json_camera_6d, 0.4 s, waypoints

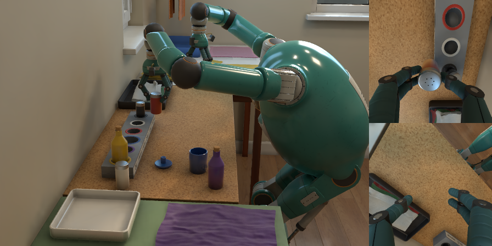R 59 -235 1957, 0 93 37, 65 29 -71, 71, tips 0 -45 146, 12 43 147, -12 43 147. L -106 -94 1687, 0 93 37, -99 -6 13, 33, tips 0 26 145, 12 -25 146, -12 -25 146. Base. Camera 663, 0 -93 -37
{"right": {"position": [0.059, -0.235, 1.957], "rotation": [0.761, -0.241, 0.602, 0.649, 0.286, -0.705], "gripper": 0.071, "thumb": [0.000, -0.045, 0.146], "index": [0.012, 0.043, 0.147], "middle": [-0.012, 0.043, 0.147]}, "left": {"position": [-0.106, -0.094, 1.687], "rotation": [-0.140, 0.367, -0.920, -0.990, -0.055, 0.128], "gripper": 0.033, "thumb": [0.000, 0.026, 0.145], "index": [0.012, -0.025, 0.146], "middle": [-0.012, -0.025, 0.146]}, "base": [0.000, 0.000, 0.000]}

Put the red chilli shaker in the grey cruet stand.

{"right": {"position": [0.059, -0.236, 1.957], "rotation": [0.761, -0.241, 0.602, 0.649, 0.287, -0.705], "gripper": 0.071, "thumb": [0.000, -0.045, 0.146], "index": [0.012, 0.043, 0.147], "middle": [-0.012, 0.044, 0.147]}, "left": {"position": [-0.130, -0.070, 1.630], "rotation": [-0.091, 0.371, -0.924, -0.996, -0.038, 0.082], "gripper": 0.018, "thumb": [0.000, 0.008, 0.138], "index": [0.012, -0.010, 0.142], "middle": [-0.012, -0.010, 0.142]}, "base": [0.000, 0.000, 0.000]}
